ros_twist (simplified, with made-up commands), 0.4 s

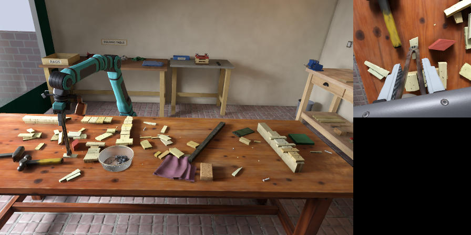R 832 -186 995, 2 -15 -99, -99 -11 0, 34. Base. Camera 1882 379 1543, -90 3 -44, 2 100 4

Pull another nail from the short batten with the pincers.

twist: {linear: {x: 0.000, y: -0.001, z: -0.019}, angular: {x: 0.00, y: 0.00, z: 0.00}}
gripper: {position: 0.034}
cmd_vel: {linear: {x: 0.000, y: 0.000}, angular: {z: 0.000}}
